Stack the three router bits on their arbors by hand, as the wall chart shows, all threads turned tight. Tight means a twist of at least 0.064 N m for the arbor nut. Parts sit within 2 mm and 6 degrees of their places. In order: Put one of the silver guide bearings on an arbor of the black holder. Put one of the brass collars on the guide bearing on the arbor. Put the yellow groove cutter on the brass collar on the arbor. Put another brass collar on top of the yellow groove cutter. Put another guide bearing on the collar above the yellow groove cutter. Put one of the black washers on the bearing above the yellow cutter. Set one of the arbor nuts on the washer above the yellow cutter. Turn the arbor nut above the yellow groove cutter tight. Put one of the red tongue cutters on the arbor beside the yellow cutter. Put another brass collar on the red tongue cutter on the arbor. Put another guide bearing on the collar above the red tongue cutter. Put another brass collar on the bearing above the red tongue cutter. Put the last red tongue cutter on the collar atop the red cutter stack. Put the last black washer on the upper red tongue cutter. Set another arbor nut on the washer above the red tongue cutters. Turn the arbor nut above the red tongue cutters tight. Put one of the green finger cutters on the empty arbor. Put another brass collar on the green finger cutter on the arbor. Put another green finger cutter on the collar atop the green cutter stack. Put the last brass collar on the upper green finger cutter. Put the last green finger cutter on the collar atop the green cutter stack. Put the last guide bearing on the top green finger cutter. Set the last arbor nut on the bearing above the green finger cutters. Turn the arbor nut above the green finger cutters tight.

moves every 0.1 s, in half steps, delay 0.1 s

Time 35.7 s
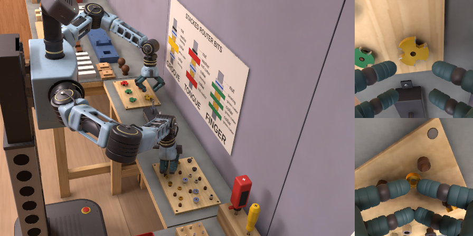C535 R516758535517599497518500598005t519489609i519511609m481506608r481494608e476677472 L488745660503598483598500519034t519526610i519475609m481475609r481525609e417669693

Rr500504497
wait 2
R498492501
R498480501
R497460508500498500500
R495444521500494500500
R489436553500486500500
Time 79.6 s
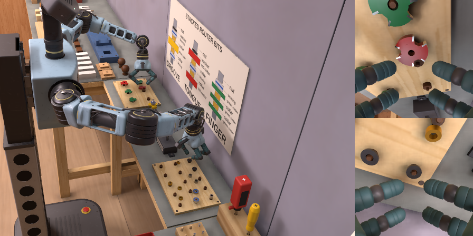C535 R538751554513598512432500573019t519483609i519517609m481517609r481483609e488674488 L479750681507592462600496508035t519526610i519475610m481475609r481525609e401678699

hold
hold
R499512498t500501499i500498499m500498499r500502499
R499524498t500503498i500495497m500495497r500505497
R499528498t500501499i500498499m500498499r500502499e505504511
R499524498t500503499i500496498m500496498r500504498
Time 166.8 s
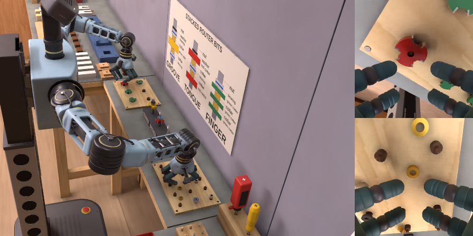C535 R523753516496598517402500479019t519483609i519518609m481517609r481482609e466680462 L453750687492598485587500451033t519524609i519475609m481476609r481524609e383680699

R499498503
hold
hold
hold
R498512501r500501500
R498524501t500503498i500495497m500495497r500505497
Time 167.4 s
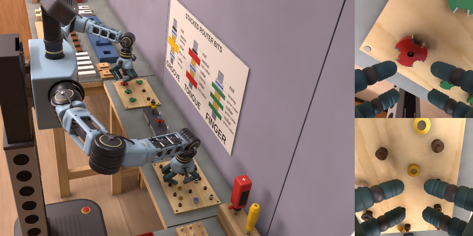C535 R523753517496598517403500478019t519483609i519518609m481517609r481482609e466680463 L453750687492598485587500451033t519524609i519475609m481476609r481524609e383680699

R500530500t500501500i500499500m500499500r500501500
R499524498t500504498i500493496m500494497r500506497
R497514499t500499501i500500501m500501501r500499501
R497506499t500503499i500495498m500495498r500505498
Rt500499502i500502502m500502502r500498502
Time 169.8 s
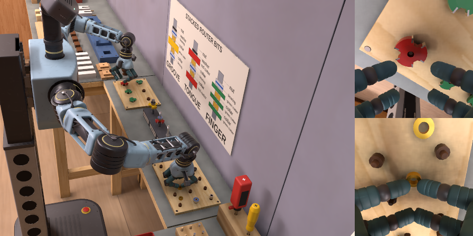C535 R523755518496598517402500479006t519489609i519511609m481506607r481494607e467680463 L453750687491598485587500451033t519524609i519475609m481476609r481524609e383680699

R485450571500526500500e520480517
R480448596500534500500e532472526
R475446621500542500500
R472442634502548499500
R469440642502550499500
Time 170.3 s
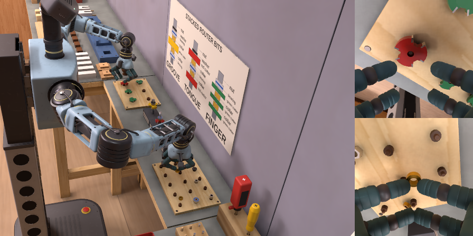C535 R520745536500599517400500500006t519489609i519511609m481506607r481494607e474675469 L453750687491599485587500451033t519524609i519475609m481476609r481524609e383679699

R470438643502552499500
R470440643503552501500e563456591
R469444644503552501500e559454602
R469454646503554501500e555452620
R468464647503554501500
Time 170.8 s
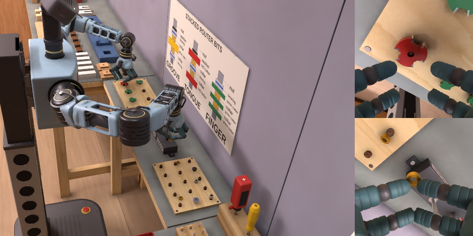C535 R514732569508599515409501542006t519489609i519511609m481506607r481494607e487666489 L453750687491599485587500451033t519524609i519475609m481476609r481524609e383679699

R468474643503554501500
R468480635502552499500
R473488617502546499500e515480621
R476494598502538499500
R484504569503526501500
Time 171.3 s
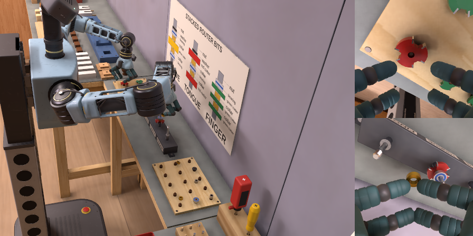C535 R508728595512599511428501569006t519489609i519511609m481506607r481494607e492660516 L453751687491598485587500451033t519524609i519475609m481476609r481524609e383679699

R491514543503516501500
R495514521
R498508505502504499500
hold
hold
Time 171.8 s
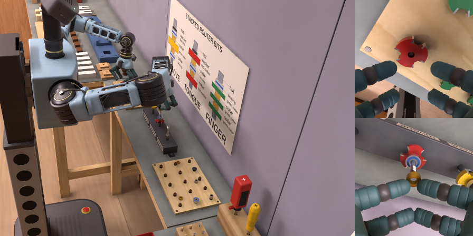C535 R507730603513599511435500576006t519489609i519511609m481506607r481494607e493661522 L453750687492598485587500451033t519524609i519475609m481476609r481524609e382679699

hold
hold
hold
R498500496
R499500494
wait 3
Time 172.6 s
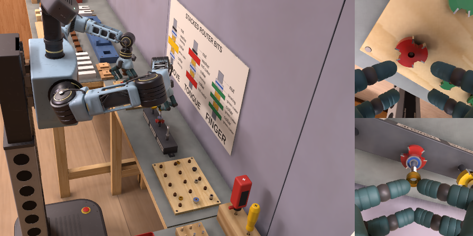C535 R507730603513598511435500576006t519489609i519511609m481506607r481494607e493661522 L453750687492598485587500451033t519524609i519475609m481476609r481524609e382679699

hold
R499504498503500501500
R500508500
R501512497503510501500
R502514495501520502500
R502514495500528500500
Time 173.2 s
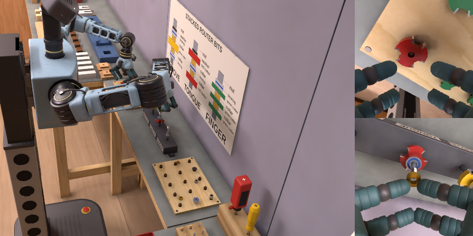C535 R507732603513598512439499579006t519489609i519511609m481506607r481494607e493662521 L453750687492598485587500451033t519524609i519475609m481476609r481524609e382679699

R502512495500526500500
R500508496500518500500
R500502496
hold
hold
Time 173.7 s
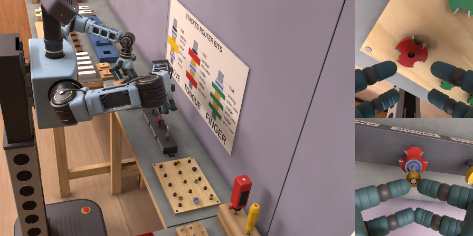C535 R508734602514598510449499586006t519489609i519511609m481506607r481494607e493662522 L453750687492598485587500451033t519524609i519475609m481476609r481524609e382679699

hold
R499504494502516499500e498494505 L499512498
R500508491502534499500 L499524498
R503512487500554500500 L499528498
R502512486500568500500 L499522498
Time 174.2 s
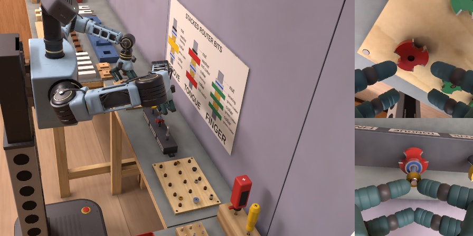C535 R508735601516598508464498593006t519489609i519511609m481506607r481494607e493661523 L453754687491598485587500451033t519524609i519475609m481476609r481524609e383680700

R502512486500570500500 L497512499
R500514487500564500500e498496517
R500520487500548500500 L499500498
R499520489500534500500
R499516494500520500500
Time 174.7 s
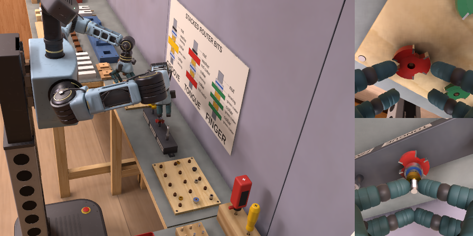C535 R508739599517598500506499600006t519489609i519511609m481506607r481494607e492661526 L453756687492598485587500451033t519524609i519475609m481476609r481524609e384680700

L498498496
R498502496
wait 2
Rt500502499i500496497m500498499r500502499 Lt500495500i500510500m500505500r500495500
Rt500501500i500501500m500499500r500499500
R498498496t500498500i500502500m500502500r500498500 Lt500495500i500505500m500505500r500495500
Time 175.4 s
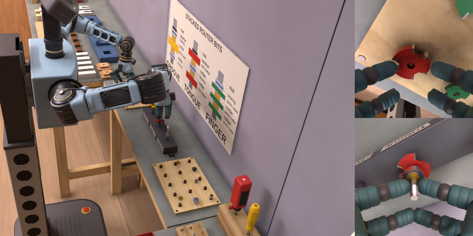C535 R508740599517599500510499599006t519489609i519511609m481506607r481494608e492662526 L453756687492598485587500451027t519522609i519479610m481478609r481522609e384680700

Rt500495500i500504500m500504500r500496500 Lt500501500i500499499m500505500r500495500
Rt500494500i500506500m500508500r500493500 Lm500505500r500495500
Rt500496500m500507501r500493501 Lt500498499i500505497m500502498r500498498
Ri500502500m500506501r500494501 Lt500496499i500508497m500502498r500498498
Li500506498
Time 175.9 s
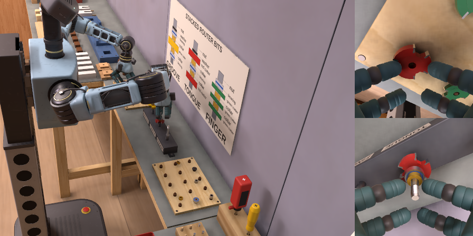C535 R508740599517599500510499600017t519484609i519517610m481513608r481487608e492661526 L453755687492599485587500451023t519520608i519481609m481484608r481516608e384680700

Rm500502501 Li500506498
Lt500496498i500507497m500502499r500498499
Lt500495497i500508496m500503498r500497498
Li500509495
Lt500494497i500510495m500503498r500497498
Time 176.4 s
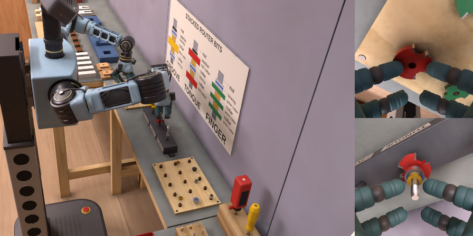C535 R508740599517599500510499600017t519484609i519517610m481516609r481484609e492661526 L453755687492599485587500451022t519520609i519482609m481487606r481513606e384680700

hold
R499496498 Li500511494m500502499r500498499
R499486498 L498492496
R499472498 L500482496
R500452496 L507466483500496500500
R502442490500498500500 L516456465500492500500
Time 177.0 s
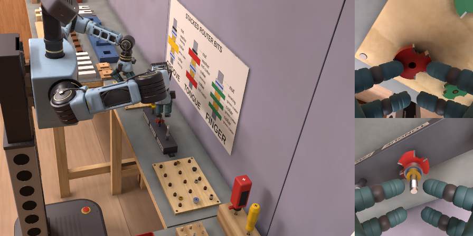C535 R508736599517598500510499600017t519484609i519517610m481516609r481484609e492660525 L453753687492598485588500452022t519520609i519482610m481489605r481511605e383680699

R510448479500492500500 L531454437500486500500
R520466465500486500500e496486466 L547458413500480500500e555472503
R532486443500478500500e499496446 L561458387500474500500
R544500423500470500500e499504428 L569456372500470500500
R556508404499462498500e498516409 L571452362500468500500
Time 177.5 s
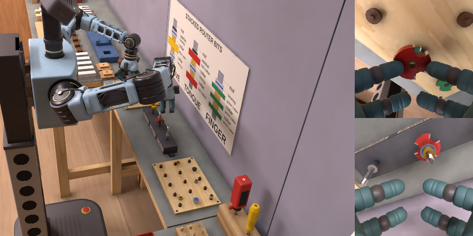C535 R513729591517598502498499600017t519484609i519517610m481516609r481484609e491658516 L463744669494599484594500465022t519520609i519482610m481489605r481511605e395674699

R565514390499454498500e492520401 L573452357497466499500
R568524384497452499500 L574452356497466499500
R569536381498452501500 L575454358497466499500
R568548382497452499500 L577454357499466498500
R566556383499452498500 L577454357499466498500
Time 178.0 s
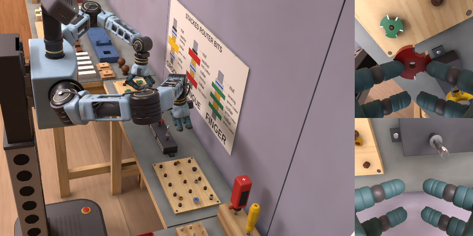C535 R528735567516598507464499593017t519484609i519517610m481516609r481484609e489664494 L480734639498599484599501489022t519520609i519482610m481489605r481511605e419665691

R563558387499454498500e480538439 L577460357499466498500e613464413
R558556394499456498500 L577468357497466499500e605470403
R552550408497462499500 L574480360497466499500
R542544424497468499500 L573486366496468497500
R529538447499478498500 L564492384498470496500
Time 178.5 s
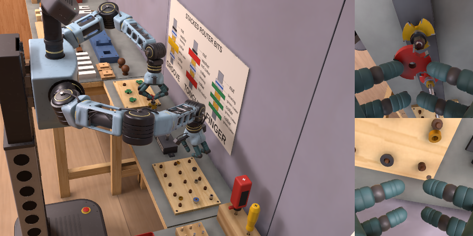C535 R541747546513599511438499578017t519484609i519517610m481516609r481484609e485672484 L496728609501599483599501514022t519520609i519482610m481489605r481511605e441659671

R516534465499486498500 L552498404498476496500
R507522483499492498500 L535508433499482498500
L523516457
L512514480499494498500
hold
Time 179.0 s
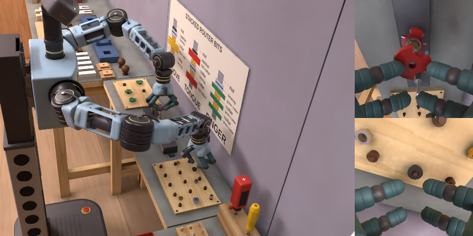C535 R543752541513598512432500574017t519484609i519517610m481516609r481484609e484674482 L505730594504599484597501526022t519520609i519482610m481489605r481511605e450661658

hold
L496500502
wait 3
R496498502
R496498505 L496498505
hold
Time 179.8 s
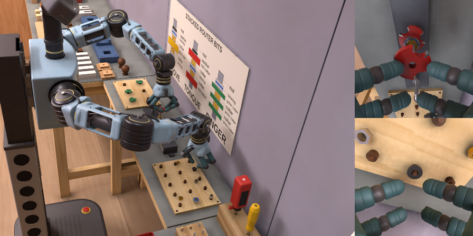C535 R543752541513598512432500574017t519484609i519517610m481516609r481484609e485674482 L505730594504599483596500527022t519520609i519482610m481489605r481511605e450661658

R496496505
hold
hold
hold
L496502502508500498500
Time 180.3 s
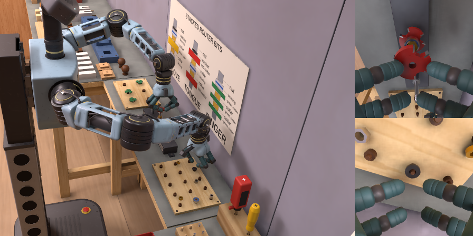C535 R543751541513598512432500574017t519484609i519517610m481516609r481484609e485674482 L505730595504599483596500527022t519520609i519482610m481489605r481511605e450661658

L496506500516500496500
L496508500516500496500
L496508500510502497500
L494508501504510498500
L494510501500520500500
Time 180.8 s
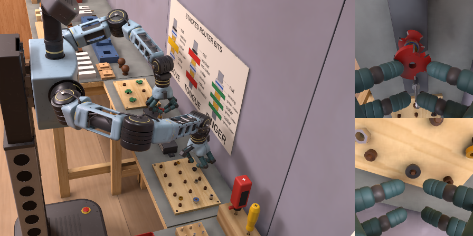C535 R543751541513598512432500574017t519484609i519517610m481516609r481484609e485674482 L504732595506599491597496525022t519520609i519482610m481489605r481511605e450660655

L492512502500526500500
L494510501500526500500
L494506501500518500500
hold
hold
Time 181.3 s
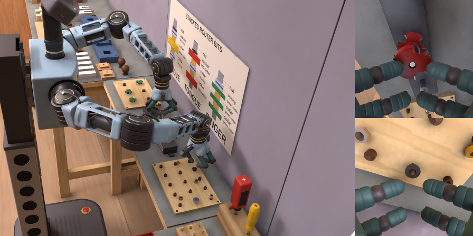C535 R543751541513598512432500574017t519484609i519517610m481516609r481484609e485674482 L504734595504599490599497510022t519520609i519482610m481489605r481511605e451662655

hold
R498512501 L496502500499516498500
R498524501 L491508500499534498500
R498528501 L489510501500556500500
R500524500 L487512502500568500500
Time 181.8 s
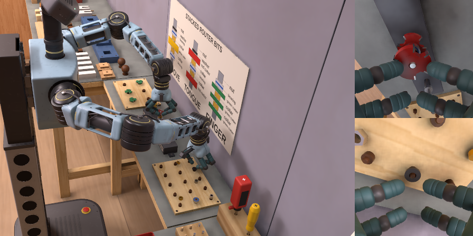C535 R543755542513598512432500574017t519484609i519517610m481516609r481484609e485675483 L503735595503599490600496493022t519520609i519482610m481489605r481511605e451663656

L486512503500570500500
R497506499 L486514503500564500500
L488516504500548500500
L493512504500534500500
hold
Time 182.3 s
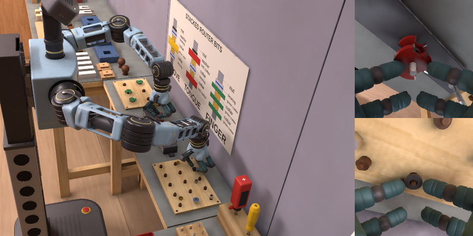C535 R543757541513598512432500574017t519484609i519517610m481516609r481484609e485676483 L501738595498599489587496451022t519520609i519482609m481489605r481511605e452667657

L496500502500508500500
hold
hold
hold
Rt500505500i500495499m500495500r500505500 Lt500496498i500505497
Lt500499500i500499500
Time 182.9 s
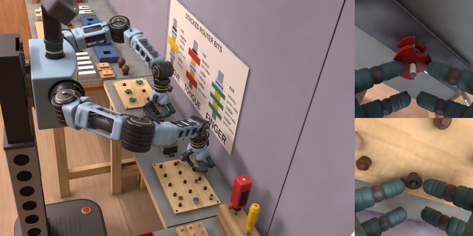C535 R543757541513598512432500574015t519484609i519516609m481515609r481485609e485676483 L501738595498599489586496450022t519520609i519482609m481489605r481511605e452667657

Rt500505500i500495500m500495500 Lt500502500i500498500m500498500r500502500
Rt500501500i500500501m500495500r500505500 Lt500504500i500495500m500496500r500504500
Rt500499500i500501500m500495500r500505500 Lt500506501i500493500m500490502r500510502
Rm500495500 Lt500505501i500495500m500490503r500510503
Rm500495500r500505500 Lt500501500m500491503r500509503
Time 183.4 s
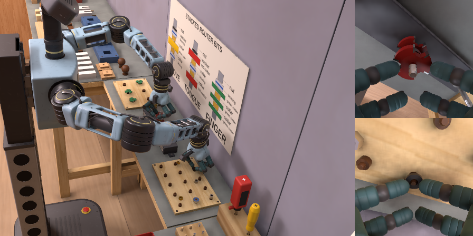C535 R543756541513599512432500574010t519487609i519513609m481507609r481492609e485676483 L501739595498599489586497450033t519525610i519476610m481482606r481518606e452667657

Rt500502499i500497499m500499499r500501499 Lm500494503r500506503
Rt500503498i500496498m500498497r500502497
Rt500503499m500499498r500501498
hold
Rm500499499
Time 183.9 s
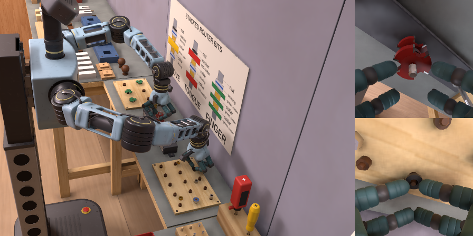C535 R543756541513598512432500574008t519488609i519513609m481506608r481493608e485676483 L501738595498599489586497450033t519525609i519475610m481476609r481524609e452667657

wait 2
R496492502 L496484502
R496480505 L496470502
R491464514 L494452505
R482450527500498500500i500497499e501476506 L489448514500496500500e488470511
R467442553500494500500 L479458533498488501500
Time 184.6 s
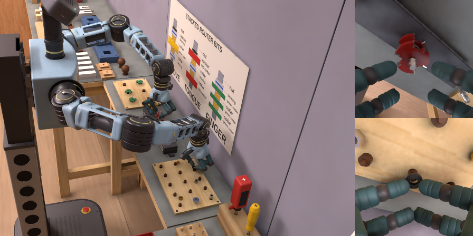C535 R543753542513598512432500574008t519488609i519512609m481507608r481493608e485674483 L500733595498599489586496450033t519525609i519475610m481476609r481524609e450664658

R453440578500492500500 L467476553498480501500
R439436599500490500500 L454494580497470504500
R431432614500488500500i500496498m500498499e518464549 L443502599497464504500
R424430620500486500500 L434508617497458504500
R422430623500486500500t500503498i500496497m500498498r500502498 L427512625496454505500
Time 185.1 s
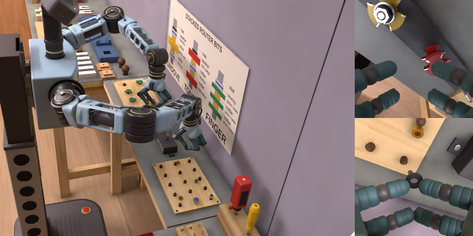C535 R532740561512598513428500569008t519488609i519512609m481506608r481493608e488667491 L492730610499599487594497467033t519525609i519475610m481476609r481524609e439661674

R422444628500486500500i500495497m500497498r500503498 L424524631496452506500
R420460629501486502500t500504497i500494496e523472594 L426540628496452506500e392520587
R420476629501486502500m500496497r500504498e520476600 L432558621496454505500e397530571
R425482622501488502500i500493495r500504497e514480601 L439572608497458504500
R433488606502488499500 L446574591497466504500
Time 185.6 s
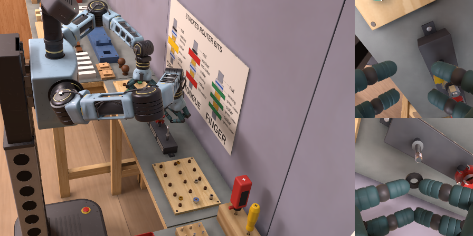C535 R515730588511599513421501561008t519488609i519513609m481506608r481494608e492661510 L478737636502599484600498501033t519525609i519475610m481476609r481524609e416666693

R446494587502490499500m500496497 L455568575499472503500
R460506559 L468556552499480503500
R474516536501496502500i500494496m500497498r500503498 L479544533501486502500
R486516516t500503498i500496497m500499499r500501499 L489528514
R496508505t500502499i500496498m500499500r500501500 L496512505
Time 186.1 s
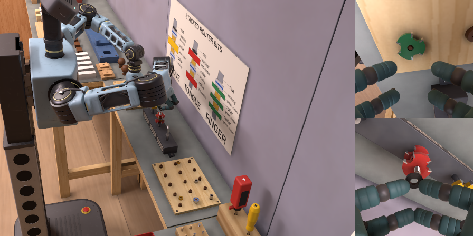C535 R506730604510599514418500557008t519488609i519513609m481506608r481494607e493661522 L470750650503598482598500518033t519525609i519475610m481476609r481524609e406672697

hold
R499500498502500499500r500501500
hold
hold
hold
